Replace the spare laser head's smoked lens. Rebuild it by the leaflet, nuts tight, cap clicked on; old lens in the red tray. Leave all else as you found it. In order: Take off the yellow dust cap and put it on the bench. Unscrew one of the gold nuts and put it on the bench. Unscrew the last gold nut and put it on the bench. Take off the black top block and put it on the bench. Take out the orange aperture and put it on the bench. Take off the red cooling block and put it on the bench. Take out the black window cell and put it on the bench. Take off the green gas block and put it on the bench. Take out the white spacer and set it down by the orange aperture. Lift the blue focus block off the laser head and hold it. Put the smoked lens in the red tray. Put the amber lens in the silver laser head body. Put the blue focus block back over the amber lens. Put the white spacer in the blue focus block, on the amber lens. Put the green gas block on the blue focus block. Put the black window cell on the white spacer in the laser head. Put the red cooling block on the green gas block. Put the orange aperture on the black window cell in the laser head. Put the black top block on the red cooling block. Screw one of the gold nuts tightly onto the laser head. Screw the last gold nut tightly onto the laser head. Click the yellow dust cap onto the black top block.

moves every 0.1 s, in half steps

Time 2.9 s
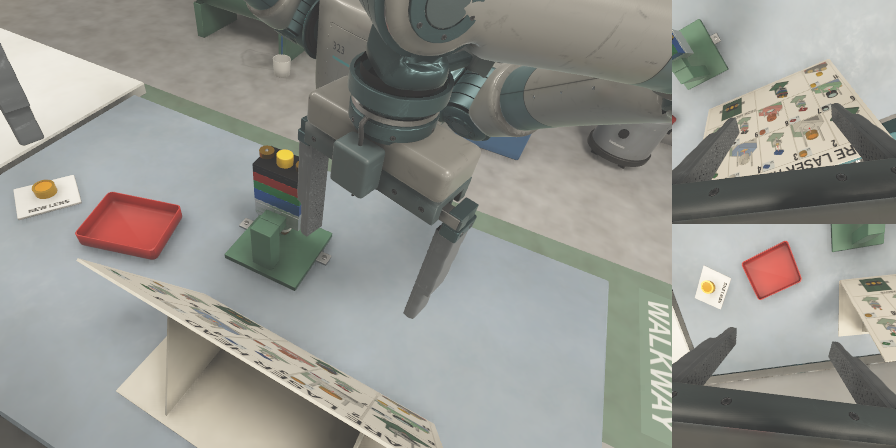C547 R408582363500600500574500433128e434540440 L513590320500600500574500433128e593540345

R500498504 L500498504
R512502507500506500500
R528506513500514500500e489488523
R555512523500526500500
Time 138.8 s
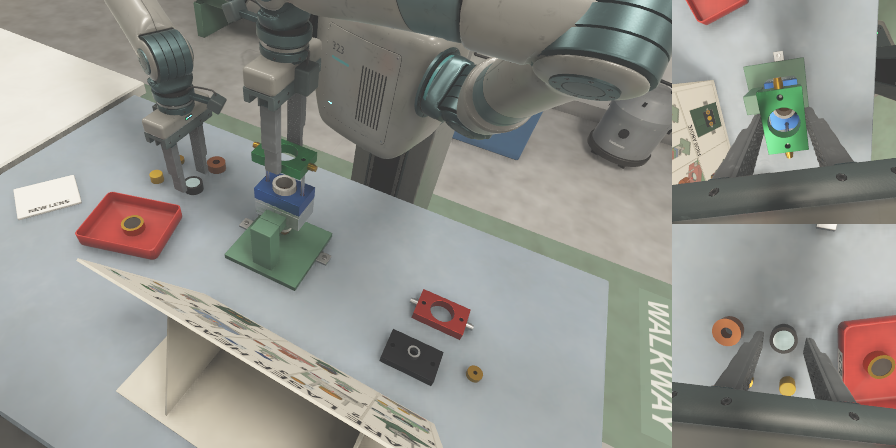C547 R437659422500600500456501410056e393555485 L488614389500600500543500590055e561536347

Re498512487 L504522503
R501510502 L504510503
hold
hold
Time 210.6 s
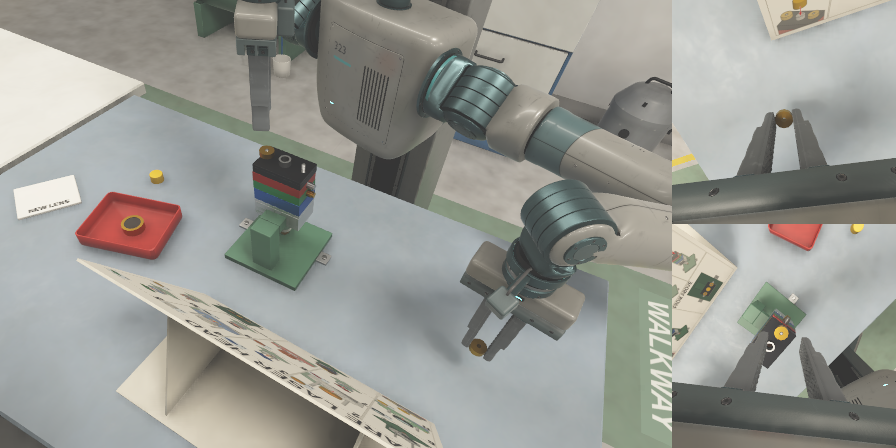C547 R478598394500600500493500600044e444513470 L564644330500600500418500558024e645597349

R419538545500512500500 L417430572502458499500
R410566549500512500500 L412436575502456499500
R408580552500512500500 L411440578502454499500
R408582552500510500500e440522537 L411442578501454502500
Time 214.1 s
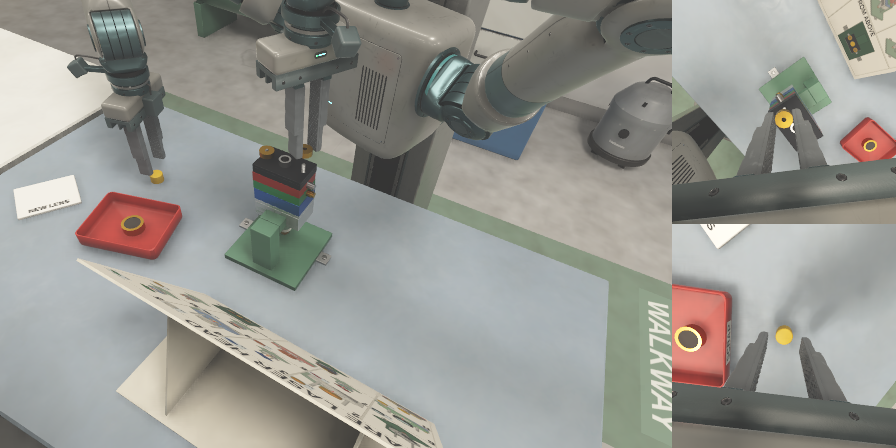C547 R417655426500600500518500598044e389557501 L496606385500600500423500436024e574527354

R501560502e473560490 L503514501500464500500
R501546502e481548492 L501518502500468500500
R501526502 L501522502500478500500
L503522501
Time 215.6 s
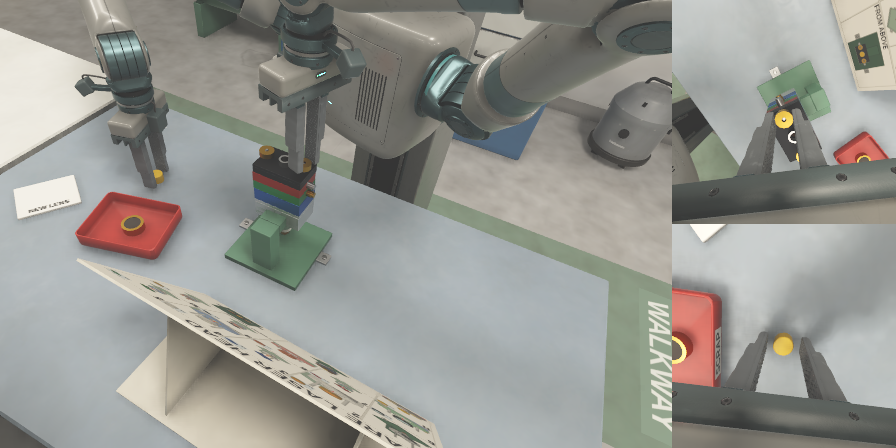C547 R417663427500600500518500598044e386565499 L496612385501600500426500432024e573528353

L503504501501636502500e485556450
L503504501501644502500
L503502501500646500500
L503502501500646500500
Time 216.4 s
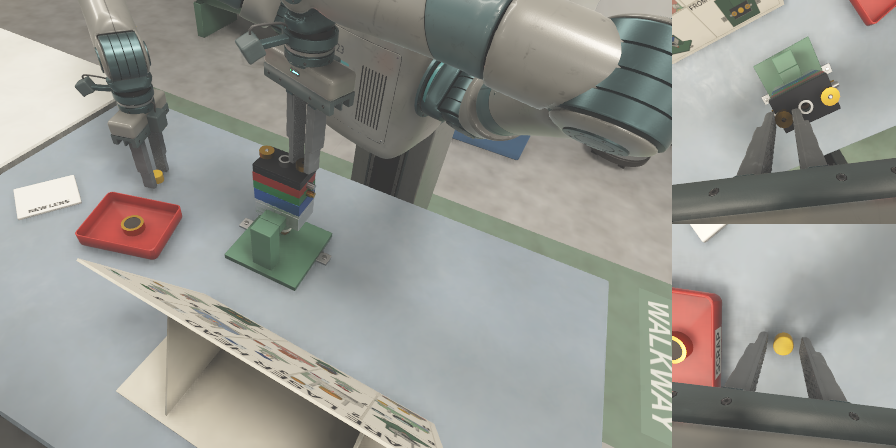C547 R417663427500600500518500598044e386565499 L496612385500600499436500577024e567546339

L503502501502648499500
L503502501500646500500
L503502501500646500500
L503502501500646500500e471556476
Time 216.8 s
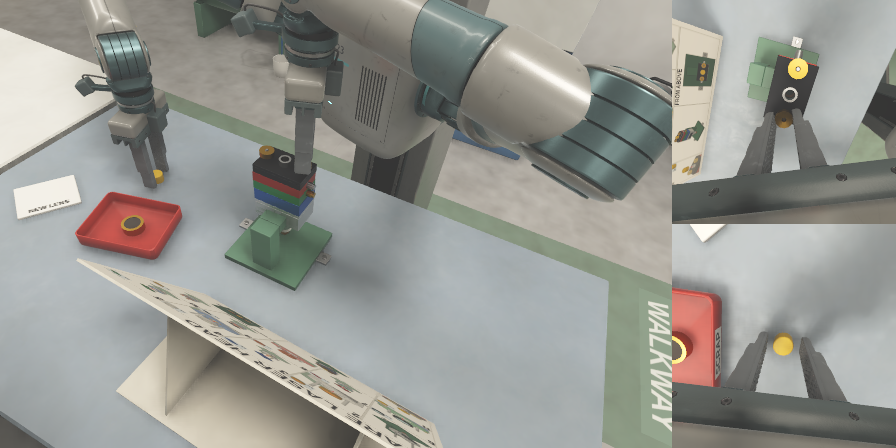C547 R417663427500600500518500598044e386565499 L496612385500600500515500599024e563555334

L503502501500648500500
L503502501500648500500
L503502501500648500500e467556482
L503502501500646500500
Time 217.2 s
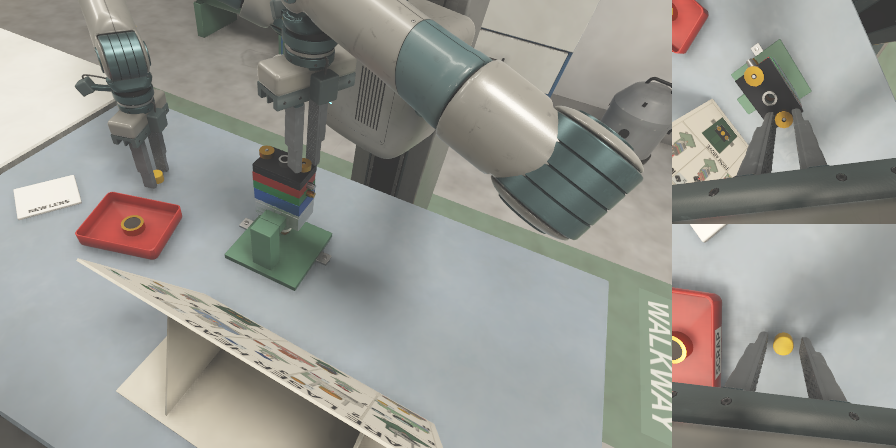C547 R417663427500600500518500598044e386565499 L496612385500600500583500555024e558564331

L503502501500646500500
L503502501500646500500e464558488
L503502501500646500500
L503502501500646500500
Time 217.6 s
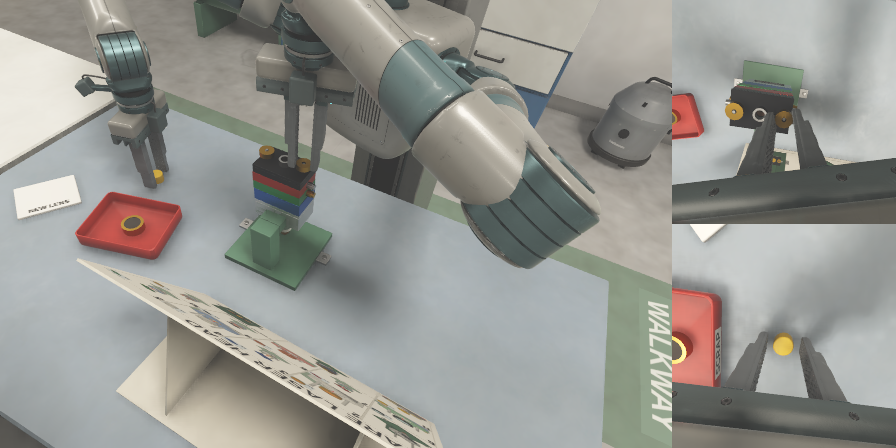C547 R417663427500600500518500598044e386565499 L496612385500600500597500475024e552573329

L503502501498648501500e457562494
L503502501500648500500
L503502501500648500500e463554497
L503502501500646500500e476534500
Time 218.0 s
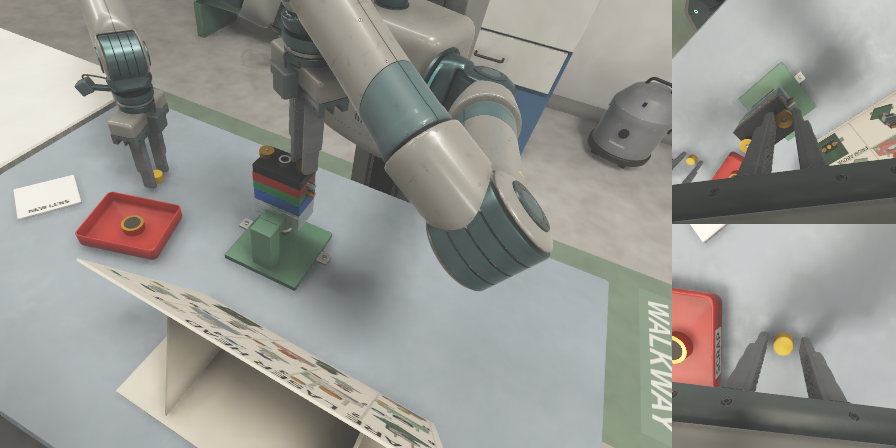C547 R417663427500600500518500598044e386565499 L496612385500600500546500411024e545582328

L503502501500646500500e489516501
L503500501500622500500e500502500
L503498501500578500500e506494499
L503498501500510500510e524470500
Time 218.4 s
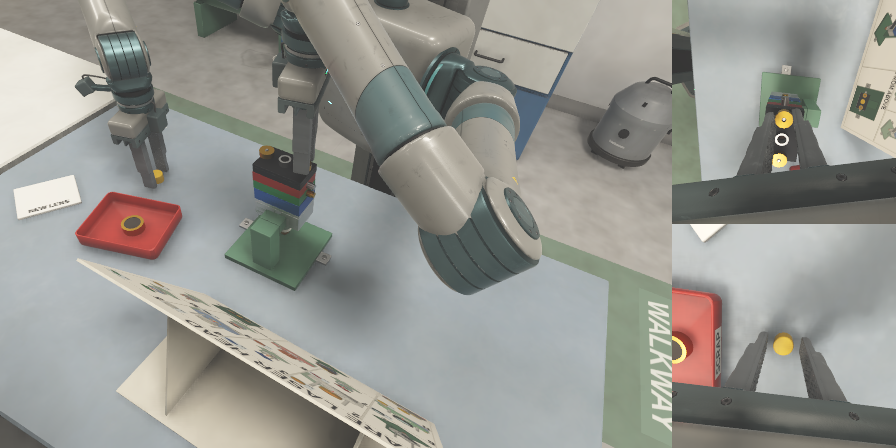C547 R417663427500600500518500598044e386565499 L496612385500600500477500403024e545583328

L503498501500442500507e537452503
L503498501500390500500
L503498501500366500500e543442506
L501498502500356500500
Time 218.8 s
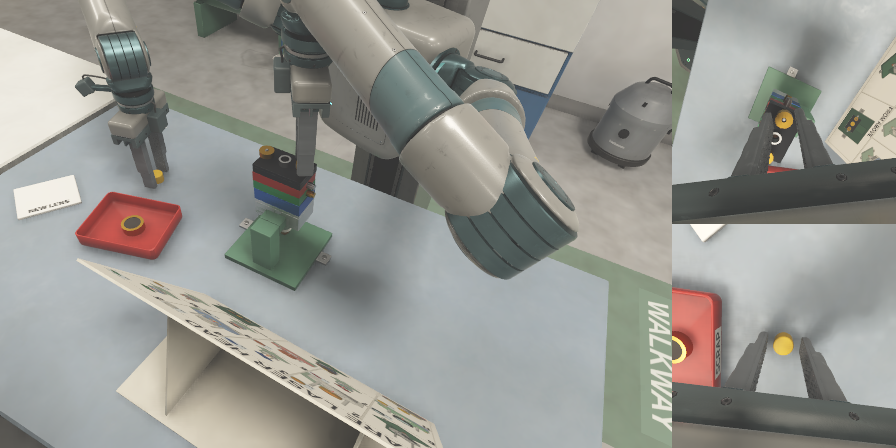C547 R417663427500600500518500598044e386565499 L496612385500600500523500403031e551574329

L501498502500354500500
L501498502501354502500e534452511
L503498501499354503500
L503498501499354503500e535448514
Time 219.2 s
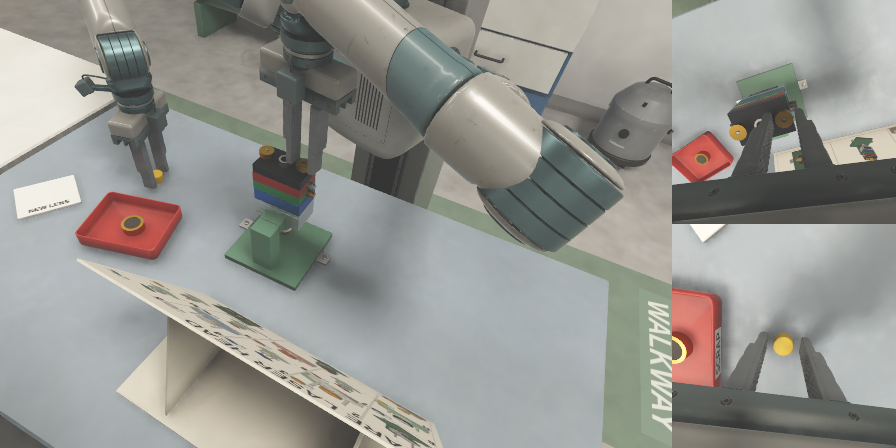C547 R417663427500600500518500598044e386565499 L496612385500600500588500452031e557565331

L503498501500356500500
L503498501501356502500e531450519
L503498501501354502500
L503498501501354502500e529448524
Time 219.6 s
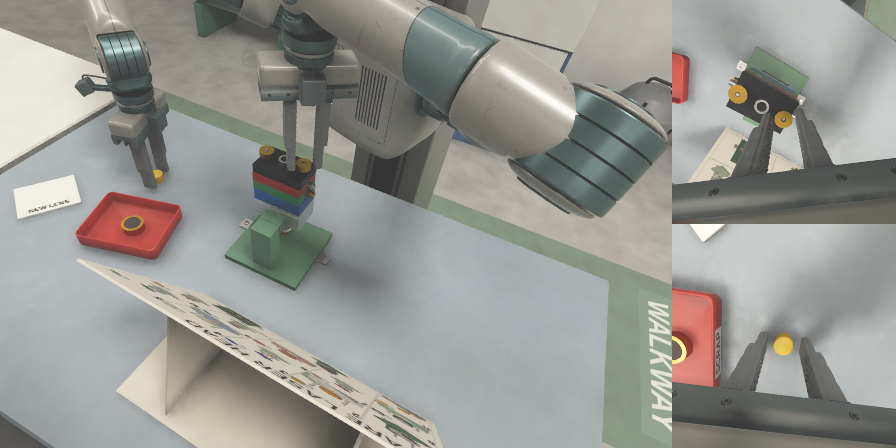C547 R417663427500600500518500598044e386565499 L496612385500600500595500532031e562557334

L501498502500354500500
L501498502500354500500
L501498502500354500500e523450529
L501498502499354503500
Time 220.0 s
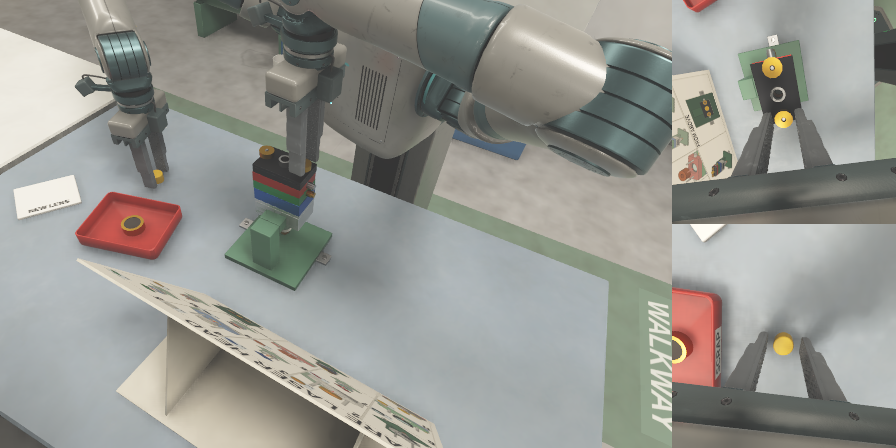C547 R417663427500600500518500598044e386565499 L496612385501600500539500592031e566548338

L503498501498356501500
L503496501498356501500e521448534
L503498501500356500500
L501498502501354502500e520444542
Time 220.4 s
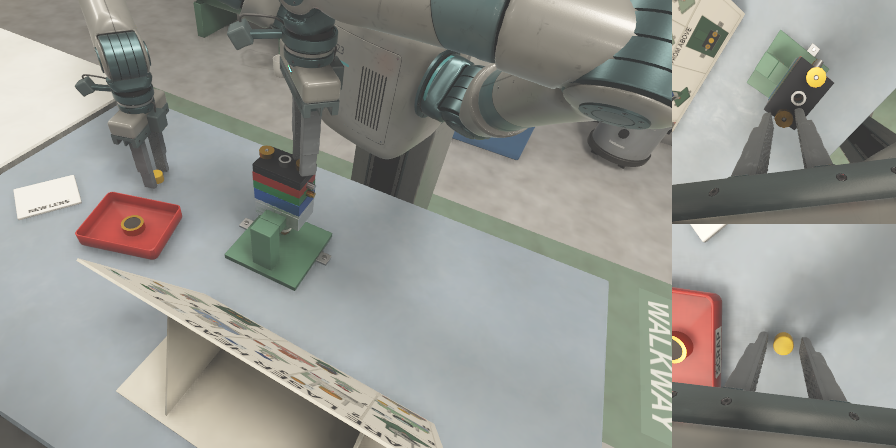C547 R417663427500600500518500598044e386565499 L496612385500600500468500595031e569539344

L501498502501354502500
L503498501498354501500
L503498501500356500500e512442554
L503498501500380500500
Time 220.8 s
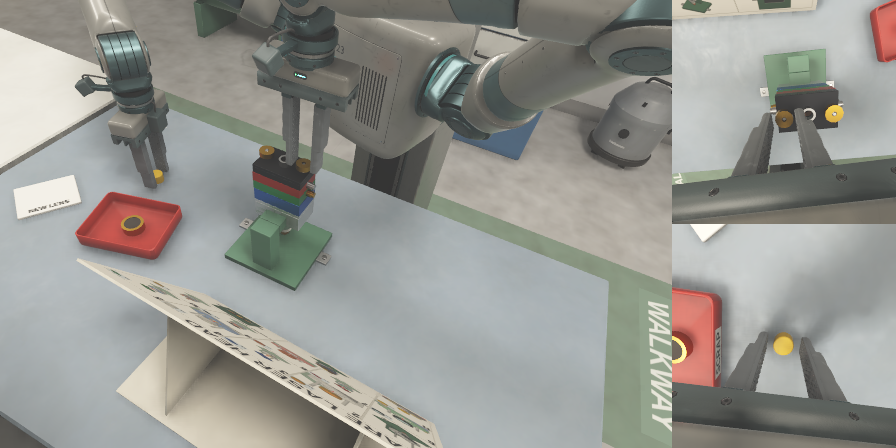C547 R417663427500600500518500598044e386565499 L496612385500600500404500529031e572530352

L501498502500424500500
L501498502498490501469
L502498499498560501500
L502498499500610500500
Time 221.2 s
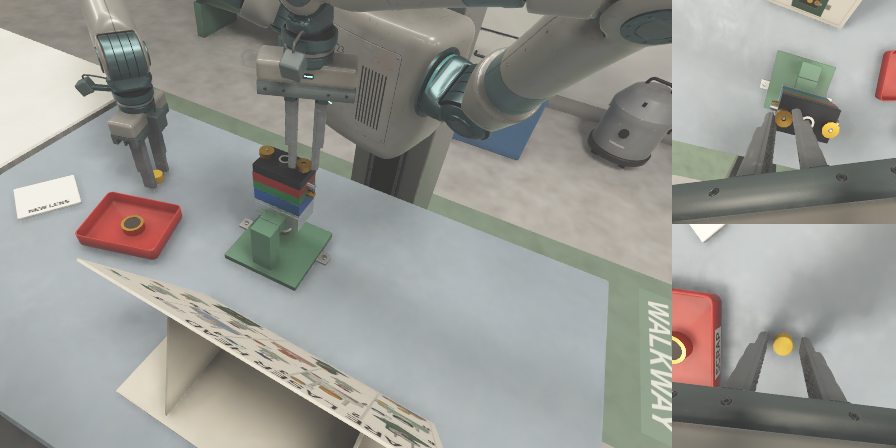C547 R417663427500600500518500598044e386565499 L496612386500600500400500509023e573527354

L502498499500636500500e485558445
L502498499500644500500
L502498499500646500500
L502498499500646500500e480560454
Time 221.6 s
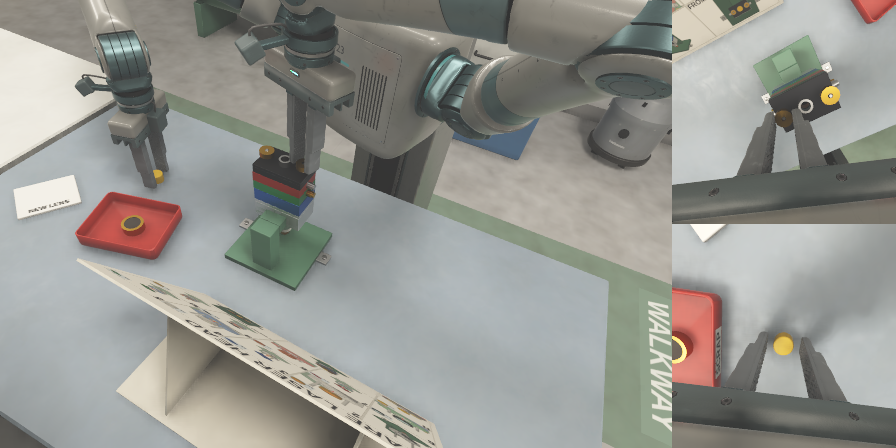C547 R417663427500600500518500598044e386565499 L496612385500600500437500577023e570536346

L502498499500646500500
L500498500501646502500e480556463
L501498502501646502500
L501498502500646500500
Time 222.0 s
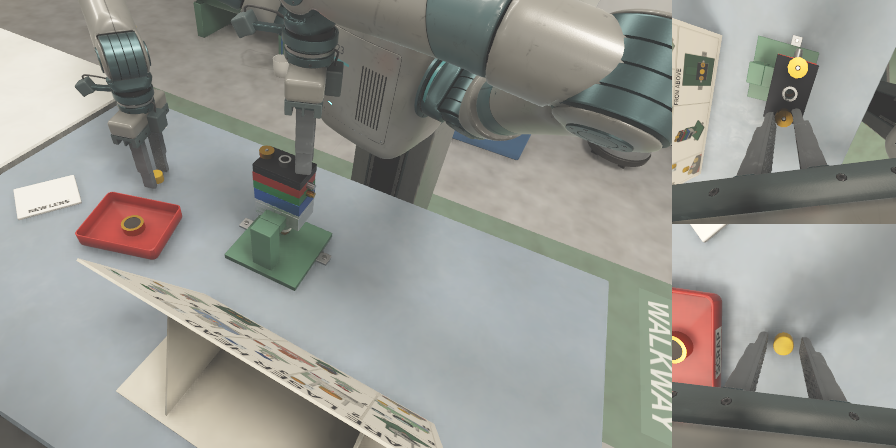C547 R417663427500600500518500598044e386565499 L496612385500600500515500599023e567545340

L501498502500646500500e474556468
L501498502500646500500
L501498502500646500500e475552474
L501498502502646499500
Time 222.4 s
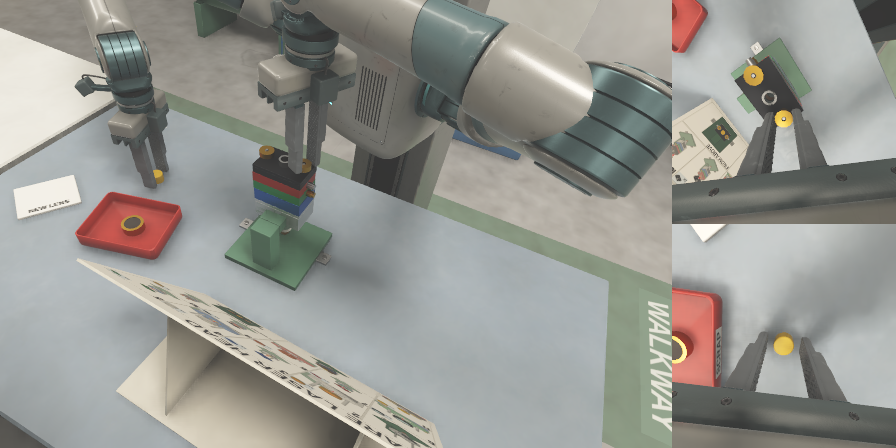C547 R417663427500600500518500598044e386565499 L496612385500600499584500555023e563554335

L502498504502646499500
L502498504500646500500e470556479
L502498504500644500500
L504498503500644500500e469550486
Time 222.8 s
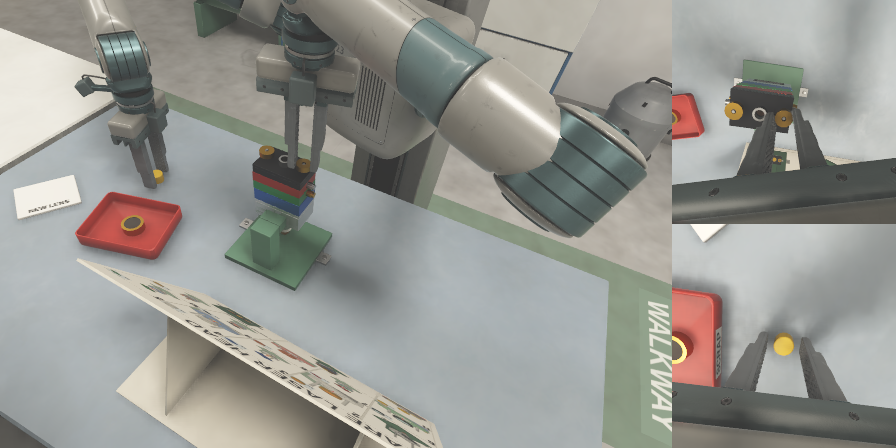C547 R417663427500600500518500598044e386565499 L496612385499600500597500475023e558563331

L504498503499646498500
L504496503499646498500
L504496503499646498500e462556489
L504496503499620498500
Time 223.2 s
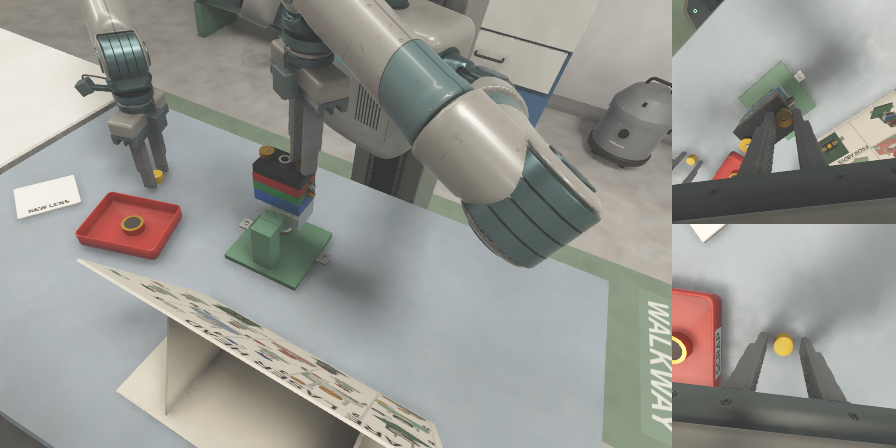C547 R417663427500600500518500598044e386565499 L496612385499600500555500416023e552572329

L504496503500576500500
hold
L505496502500510500500
hold
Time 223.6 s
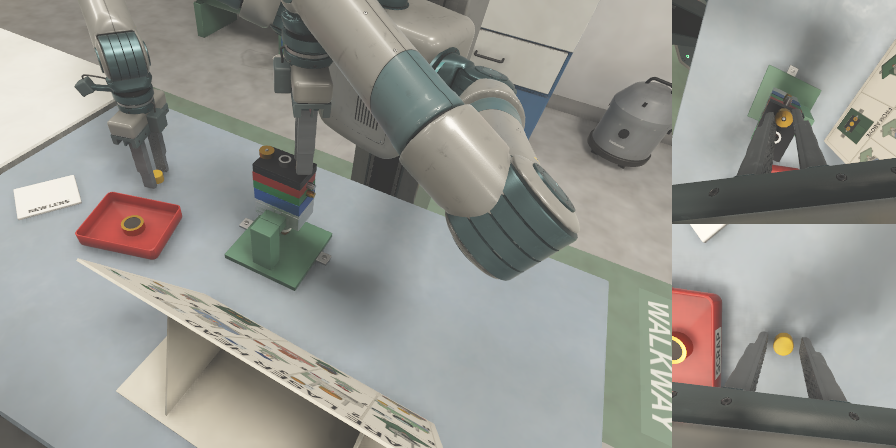C547 R417663427500600500518500598044e386565499 L496612385499600500514500401023e550576328

hold
L505496502499452498510e528456507
L505496502501406497508e541436512
L505496502500368500500
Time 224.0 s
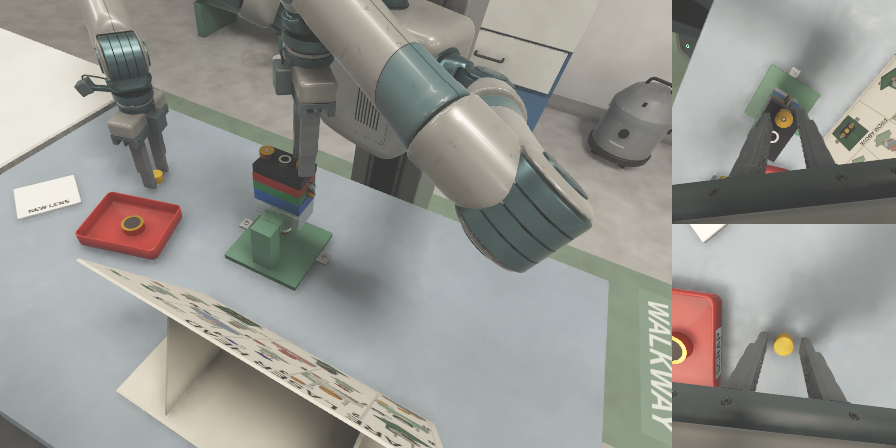C547 R417663427500600500518500598044e386565499 L496612385500600500534500406031e553571329

L503498501500358500500e540442514
L500500500501354502500
L500500500501354502500e533448518
L501498502501354502500
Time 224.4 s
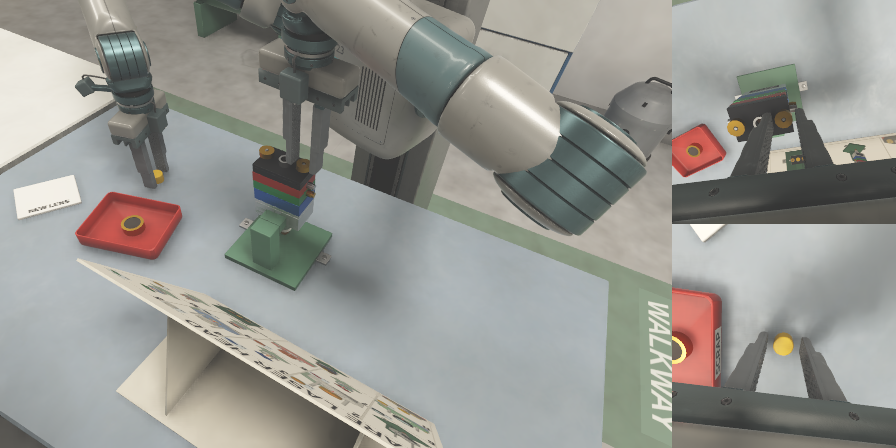C547 R417663427500600500518500598044e386565499 L496612385500600500592500461031e559561332

L503498501500354500500e527448520
L503498501500354500500
L502498499500356500500
L501498502501360502500
